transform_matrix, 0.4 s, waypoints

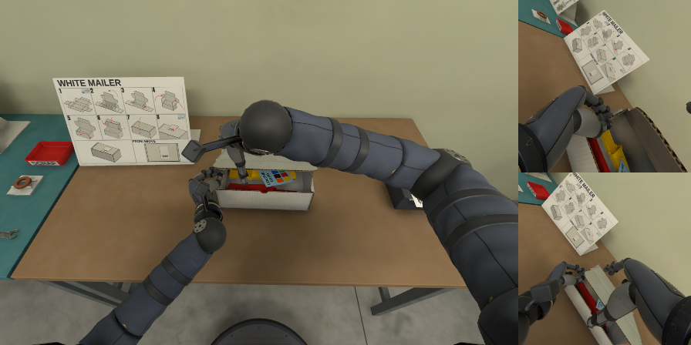R 477 55 1074, 6 4 -100, 91 40 7, 96, tips 15 -9 124, 24 103 125, 6 103 125, -10 41 66, -21 39 60. L 547 122 940, 87 -41 -28, -38 -91 15, 0, tips 14 -37 124, 23 -51 125, 6 -53 124, -10 -43 56, -22 -42 51. Base. Head 0 52. Camera 125 1 1481, 62 0 -79, 0 -100 0
right matrix: -0.406 0.912 0.063 0.477 0.914 0.405 0.035 0.055 0.007 0.072 -0.997 1.074; gripper: 0.096; thumb: 0.015 -0.009 0.124; index: 0.024 0.103 0.125; middle: 0.006 0.103 0.125; ring: -0.010 0.041 0.066; little: -0.021 0.039 0.060
left matrix: 0.322 -0.382 0.866 0.547 0.025 -0.911 -0.412 0.122 0.947 0.154 -0.283 0.940; gripper: 0.000; thumb: 0.014 -0.037 0.124; index: 0.023 -0.051 0.125; middle: 0.006 -0.053 0.124; ring: -0.010 -0.043 0.056; little: -0.022 -0.042 0.051
base: 0.000 0.000 0.000
head: 0.000 0.908

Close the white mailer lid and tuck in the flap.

right matrix: -0.406 0.912 0.062 0.474 0.914 0.405 0.036 0.055 0.007 0.071 -0.997 1.068; index: 0.024 0.102 0.125; middle: 0.006 0.102 0.125
left matrix: 0.329 -0.386 0.862 0.547 0.023 -0.909 -0.415 0.121 0.944 0.156 -0.290 0.938; thumb: 0.017 -0.054 0.118; index: 0.021 -0.042 0.122; middle: 0.005 -0.047 0.121; little: -0.021 -0.042 0.051
head: 0.003 0.905
